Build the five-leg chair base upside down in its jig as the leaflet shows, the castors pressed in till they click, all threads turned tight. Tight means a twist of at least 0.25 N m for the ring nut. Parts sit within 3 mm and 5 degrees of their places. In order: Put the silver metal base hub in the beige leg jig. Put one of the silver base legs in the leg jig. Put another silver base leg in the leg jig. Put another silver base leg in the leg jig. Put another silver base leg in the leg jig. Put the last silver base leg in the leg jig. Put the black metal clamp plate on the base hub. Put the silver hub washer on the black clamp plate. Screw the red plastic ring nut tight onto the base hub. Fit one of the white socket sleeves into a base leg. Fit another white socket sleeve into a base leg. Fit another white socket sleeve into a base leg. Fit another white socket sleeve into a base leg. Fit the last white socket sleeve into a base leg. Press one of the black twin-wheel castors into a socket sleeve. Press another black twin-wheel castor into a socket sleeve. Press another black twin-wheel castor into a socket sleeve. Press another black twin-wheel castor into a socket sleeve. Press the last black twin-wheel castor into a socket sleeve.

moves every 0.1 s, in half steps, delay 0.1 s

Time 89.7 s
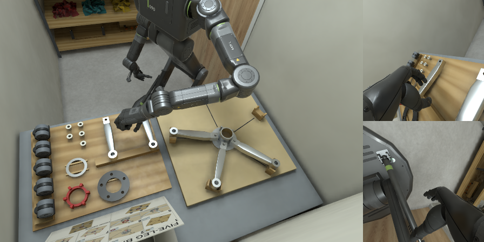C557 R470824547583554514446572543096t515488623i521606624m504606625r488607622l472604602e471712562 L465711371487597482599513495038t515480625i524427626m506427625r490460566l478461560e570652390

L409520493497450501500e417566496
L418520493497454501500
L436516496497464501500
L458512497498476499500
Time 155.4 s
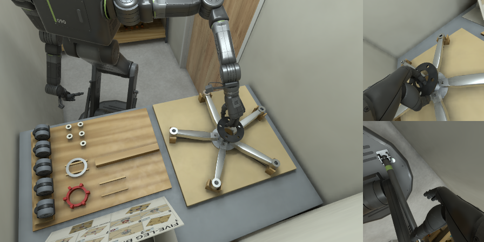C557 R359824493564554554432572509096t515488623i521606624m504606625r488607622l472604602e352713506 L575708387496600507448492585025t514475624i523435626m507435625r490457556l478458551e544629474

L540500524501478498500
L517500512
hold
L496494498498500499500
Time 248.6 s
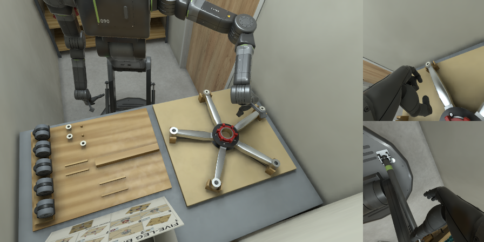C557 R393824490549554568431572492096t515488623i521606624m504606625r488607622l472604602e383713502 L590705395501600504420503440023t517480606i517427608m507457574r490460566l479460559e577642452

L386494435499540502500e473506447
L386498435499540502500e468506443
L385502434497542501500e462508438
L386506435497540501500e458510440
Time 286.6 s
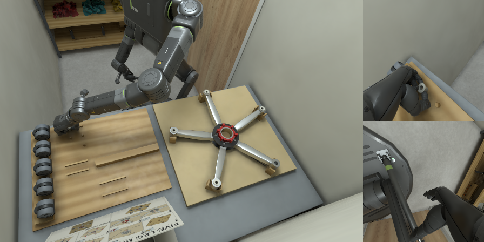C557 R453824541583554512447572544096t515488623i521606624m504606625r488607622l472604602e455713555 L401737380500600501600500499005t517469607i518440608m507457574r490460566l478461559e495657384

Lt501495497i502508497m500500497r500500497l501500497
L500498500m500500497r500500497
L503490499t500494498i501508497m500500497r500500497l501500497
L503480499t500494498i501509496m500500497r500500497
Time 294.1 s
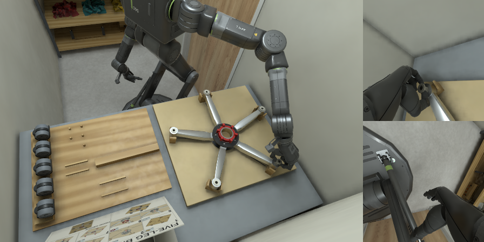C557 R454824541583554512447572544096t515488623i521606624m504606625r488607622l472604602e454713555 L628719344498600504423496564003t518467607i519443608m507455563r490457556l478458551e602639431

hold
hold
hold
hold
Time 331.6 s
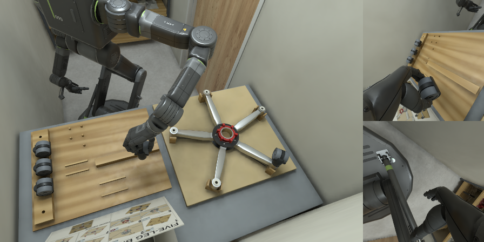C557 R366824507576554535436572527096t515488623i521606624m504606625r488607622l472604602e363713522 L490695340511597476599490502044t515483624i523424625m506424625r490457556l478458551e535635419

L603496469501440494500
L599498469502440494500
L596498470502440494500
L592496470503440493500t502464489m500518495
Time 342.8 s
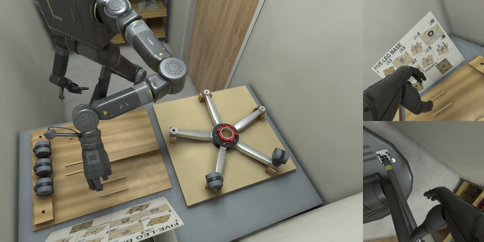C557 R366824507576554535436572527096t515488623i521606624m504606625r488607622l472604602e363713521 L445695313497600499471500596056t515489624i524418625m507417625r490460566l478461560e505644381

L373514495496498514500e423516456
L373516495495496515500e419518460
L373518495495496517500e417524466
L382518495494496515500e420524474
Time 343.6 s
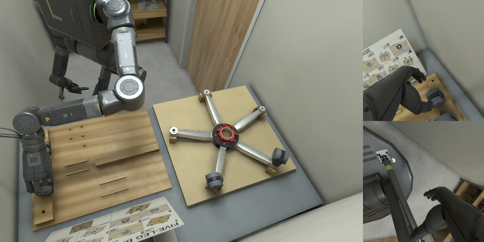C557 R366824507576554535437572527096t515488623i521606624m504606625r488607622l472604602e363713522 L399703311478597492467500594056t515489624i524418625m507417625r490460566l478461560e474653369

L489512500
L500510500
L502506501
L500502500
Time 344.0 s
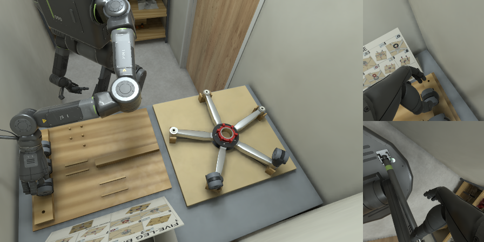C557 R366824507576554535437572527096t515488623i521606624m504606625r488607622l472604602e363713522 L398705311478597492466500594056t515489624i524418625m507417625r490460566l478461560e473654369

hold
hold
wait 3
L502500501
hold
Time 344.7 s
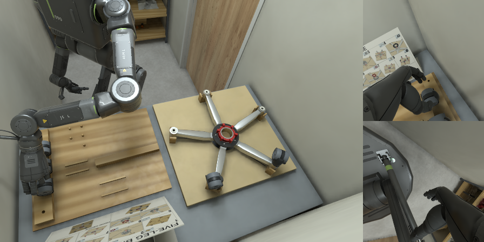C557 R366824507576554535436572527096t515488623i521606624m504606625r488607622l472604602e363713522 L398705311478597492466500594056t515489624i524418625m507417625r490460566l478461560e473654369

hold
hold
L502512501501502503500
L504526500
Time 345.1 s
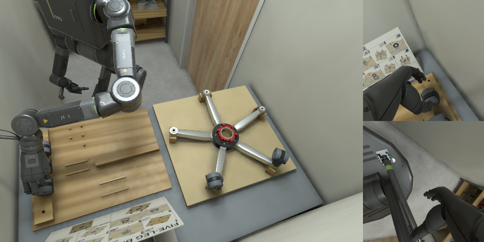C557 R366824507576554535437572527096t515488623i521606624m504606625r488607622l472604602e363713522 L398706311477597492467500594056t515489624i524418625m507417625r490460566l478461560e474655369

L506542501
L504550500500502500500
L502554501e498518506
L500548500e494516504
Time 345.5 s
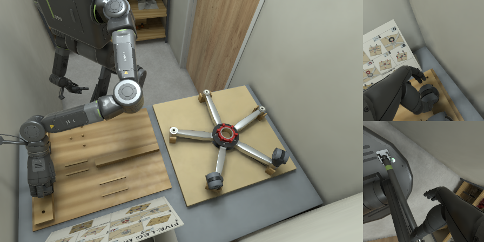C557 R366824507576554535436572527096t515488623i521606624m504606625r488607622l472604602e363713522 L399715311476597493468499595056t515489624i524418625m507417625r490460566l478461560e474658371

L498538499e494514504
L498528499
hold
L499504502
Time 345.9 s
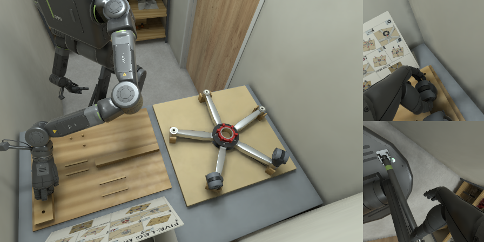C557 R366824507576554535437572527096t515488623i521606624m504606625r488607622l472604602e363713521 L399723311476597493468499595056t515489624i524418625m507417625r490460566l478461560e473661371

hold
hold
Lt500497500i500503500m500503500
Lt500495500i500505500m500505500
Lt500495500i500505500m500505500
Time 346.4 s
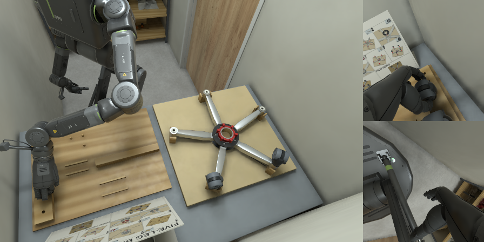C557 R366824507576554535437572527096t515488623i521606624m504606625r488607622l472604602e363713521 L399723311476597493468499595051t515486624i524421625m506420626r490460566l478461560e473661371

Lt500495500i500505500m500505500
Lt500501500i500501500m500505500
Lt500493500i500503500m500503499
Lt501479496i499509498m499508497r500500497l501500498
Lt503466491i498516497m499514495
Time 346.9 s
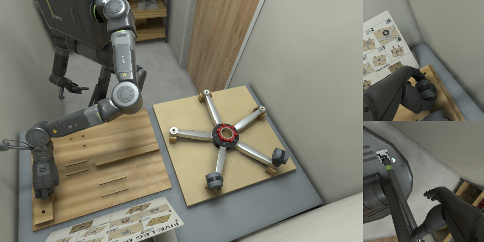C557 R366824507576554535437572527096t515488623i521606624m504606625r488607622l472604602e363713521 L399723311476597493468499595046t515485624i524423626m506424626r490460566l478461559e473661371

L498496499t503465490i498517496m499516495r500500497l501500497
L498484499t503464489i498520495m500519494r500500497
L500466500r500500497l501500498
L500446500i499519496r500500497l500500498
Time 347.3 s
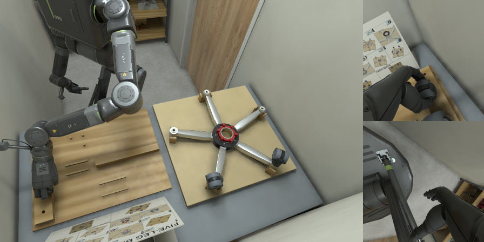C557 R366824507576554535437572527096t515488623i521606624m504606625r488607622l472604602e363713521 L399721311476597493468499595044t515483624i523424625m506424625r490460562l479461556e473661371

L500430500r500500497l500500498
L498422499e508464491
L500428500r500499497l500499498
L500444500
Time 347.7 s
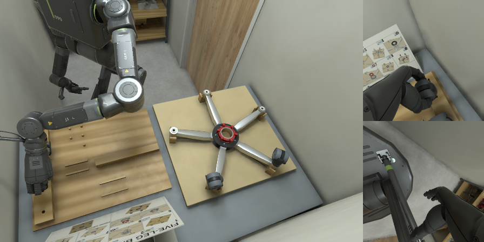C557 R366824507576554535437572527096t515488623i521606624m504606625r488607622l472604602e363713521 L399707311476597492468500595044t515483624i524424625m507424625r490460559l479460554e475655370

L498460499
L498480499r499499499l500499499
L498492499
hold
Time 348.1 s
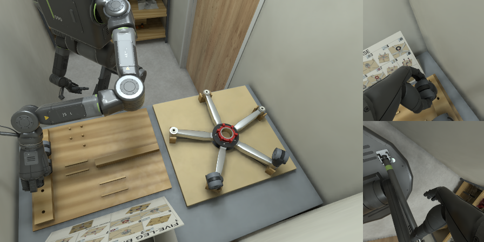C557 R366824507576554535436572527096t515488623i521606624m504606625r488607622l472604602e363713522 L399700311476597493468499595044t515483624i524424625m507424625r490458557l478459552e476652369

Lr500498499l500499499
hold
B500500504
B500500511
B500500519
B500500527
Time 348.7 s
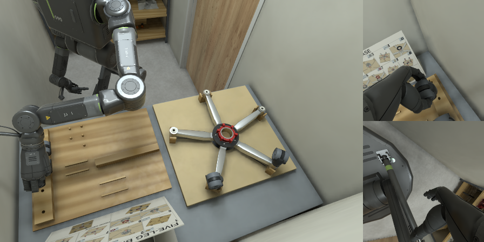C557 R365824506576554536436572526096t515488623i521606624m504606625r488607622l472604602e362713521 L401700311477597492467499594044t515483624i524424625m507424625r490457556l478458551e477652370

B500500534
B501500542
B501501549
B501501554
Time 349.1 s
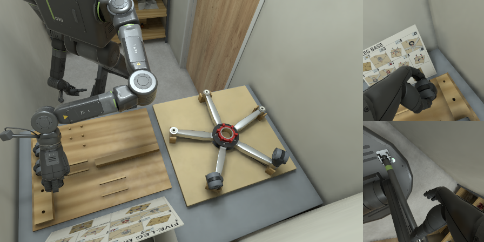C557 R362824502572554544434572520096t515488623i521606624m504606625r488607622l472604602e358713516 L418700311477597490458500591044t515483624i524424625m507424625r490457556l478458551e487652377

B500500560
B500500566
B501500570
B501500575
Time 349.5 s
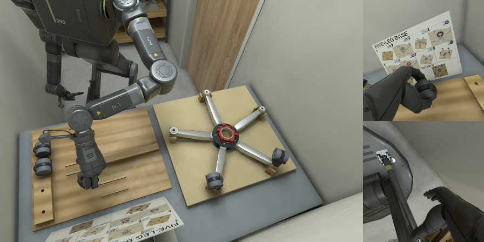C557 R358824491562554557431572506096t515488623i521606624m504606625r488607622l472604602e350713503 L451700315480597486440499580044t515483624i524424625m507424625r490457556l478458551e507652398

Lt504464489m499518495 B501501578
B501501580
B501501582
B500500584
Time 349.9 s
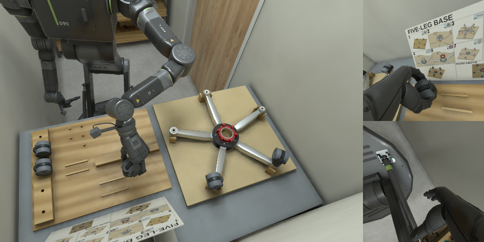C557 R355824480549554569431572492096t515488623i521606624m504606625r488607622l472604602e346713492 L483700327483597482425499566044t515483624i524424625m507424625r490457556l478458551e520652416

B500500585
B501500584
B501501582
B501501581
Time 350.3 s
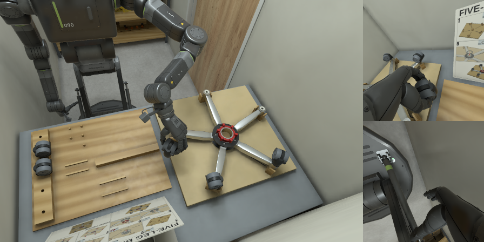C557 R356824466530554579436572475096t515488623i521606624m504606625r488607622l472604602e343713475 L517700350488597478411499545044t515483624i524424625m507424625r490457556l478458551e531652445

B501501580
B501500575
B500500572
B500500566
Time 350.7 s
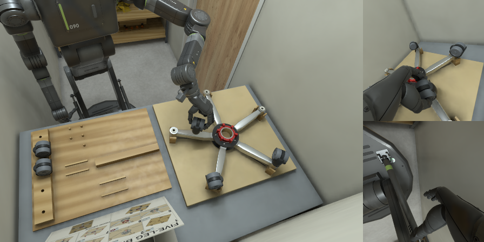C557 R359824454510554584443572460096t515488623i521606624m504606625r488607622l472604602e345713459 L544700379494597476403499523044t515483624i524424625m507424625r490457556l478458551e534652474

B501500562
B501500557
B501501550
B500501543
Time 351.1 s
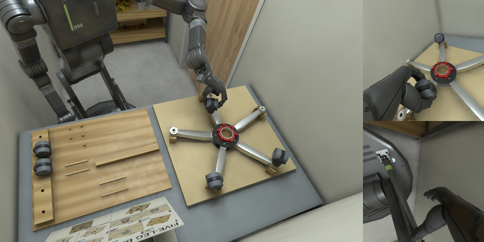C557 R364824444495554584452572451096t515488623i521606624m504606625r488607622l472604602e349713447 L559700405498597475400499505044t515483624i524424625m507424625r490457556l478458551e532652498

B500500535
B500500528
B500500521
B500500513
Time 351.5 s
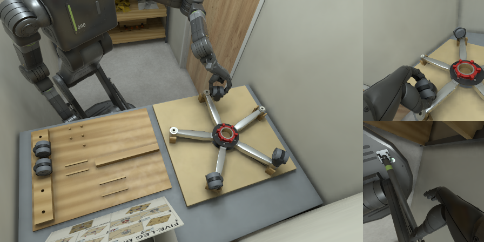C557 R367824440485554583458572445096t515488623i521606624m504606625r488607622l472604602e352713441 L566700422501597475400499493044t515483624i524424625m507424625r490457556l478458551e529652511

hold
hold
hold
Lt505464488
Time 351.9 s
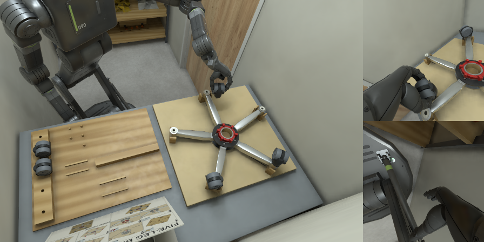C557 R368824439483554583459572445096t515488623i521606624m504606625r488607622l472604602e353713439 L567700426502597475400499491044t515483624i524424625m507424625r490457556l478458551e528652514

hold
hold
L499492513500506504500
L498486530500510511500
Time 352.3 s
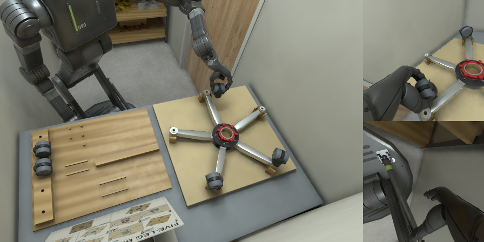C557 R368824439483554583459572445096t515488623i521606624m504606625r488607622l472604602e353713440 L567700426502597475400499491044t517483624i524424625m507424625r490457556l478458551e528652514

L497482553499518517500
L495482566499524522500
L495486572503524523500
L495490567503524523500
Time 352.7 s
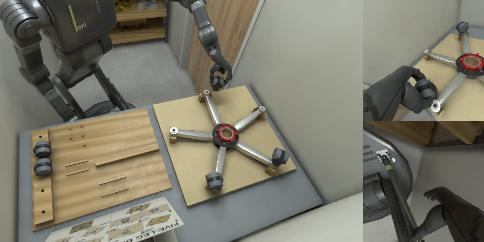C557 R368824439483554583459572445096t515488623i521606624m504606625r488607622l472604602e353713439 L566697436488596476401488503044t517482624i524424625m507424625r490457556l478458551e527649526

L496496550503520519500t502465489i497520496
L498498534502514512500
L498500514501506507500
L500500504501502503500
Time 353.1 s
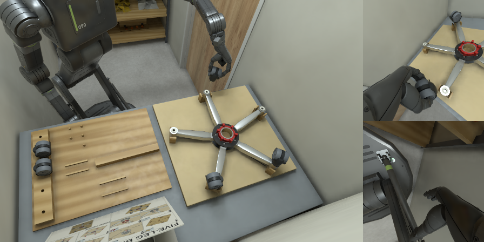C557 R368824439483554583459572445096t515488623i521606624m504606625r488607622l472604602e353713439 L564696448471594480405475518044t516482624i523423626m506424625r490457556l478458551e525647536

hold
hold
hold
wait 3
Lt501465489
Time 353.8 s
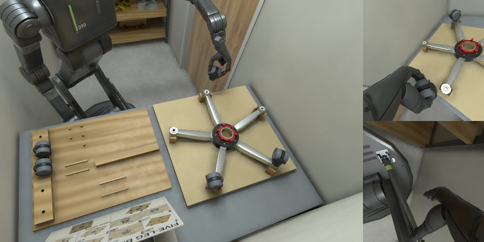C557 R368824439483554583459572445096t515488623i521606624m504606625r488607622l472604602e353713439 L564696449471594481405474518044t516482624i523423626m506424625r490457556l478458551e525647536

L498498495
L497500488
L494502480498500499500
L489504469
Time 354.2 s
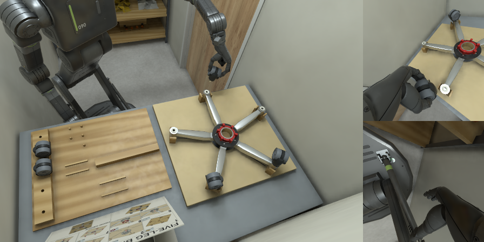C557 R368824439483554583459572445096t515488623i521606624m504606625r488607622l472604602e353713440 L563696447471594480405474518044t515482624i523424626m506424626r490457556l478458551e526648535

L486508461497500501500
L486512457496498500500
L486516461e503506477
L491520474498500499500e502504486
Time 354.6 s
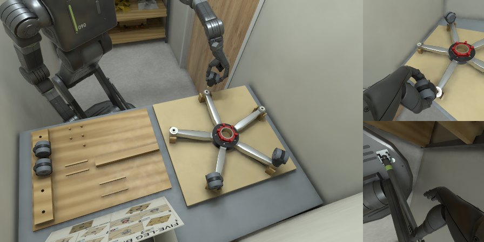C557 R368824439483554583459572445096t515488623i521606624m504606625r488607622l472604602e353713440 L561699439471593478405475518044t515482624i523424626m506424626r490457556l478458551e526650531

L498522490
L499520497
L500514500
L503508497
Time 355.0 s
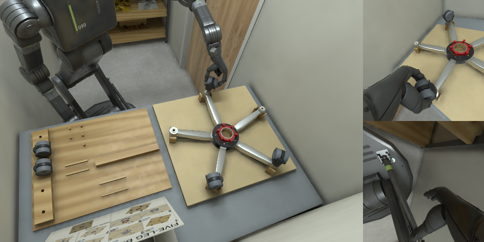C557 R368824439483554583459572445096t515488623i521606624m504606625r488607622l472604602e353713440 L560703437471593477405475518044t515482624i523424626m506424626r490457556l478458551e527651529

L508502497
L508500497
L508500497499500497500
L498498499497500486500
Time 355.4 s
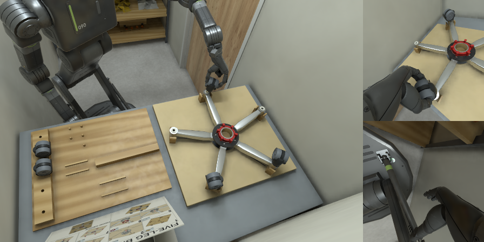C557 R368824439483554583459572445096t515488623i521606624m504606625r488607622l472604602e353713440 L562704437471593477405475518044t515483624i523424626m506424626r490457556l478458551e527651528

L487498501496500474500
L478500501495500465500
L475502502494500465500
L482508501494500478500
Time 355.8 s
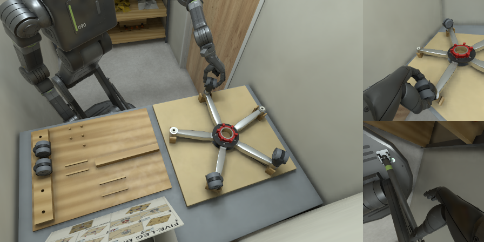C557 R368824439483554583459572445096t515488623i521606624m504606625r488607622l472604602e353713440 L559704438490596475402494519044t514483624i523424626m506424626r490457556l478458551e526652532

L490512498499500493500
L496508498
L499502497
hold
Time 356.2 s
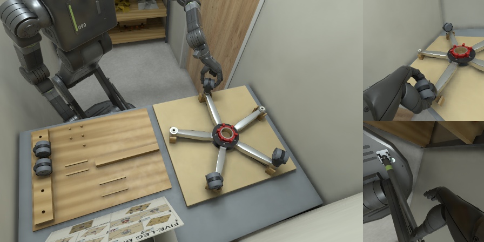C557 R368824439483554583459572445096t515488623i521606624m504606625r488607622l472604602e353713440 L558706438496596473402501519044t514483624i523424626m506424626r490457556l478458551e525654534

hold
L499504497
L499510497t505455483i499524494m499523492
L499518493t505453481i498525493m499524491
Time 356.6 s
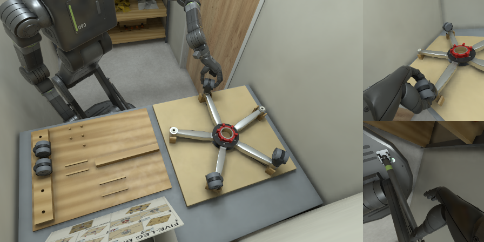C557 R368824439483554583459572445096t515488623i521606624m504606625r488607622l472604602e353713440 L558707438496596473402501519043t514483624i524424626m506424626r490457556l478458551e525655534

L497522488t506452481i498525493
L495528487
L496536485
L496540483
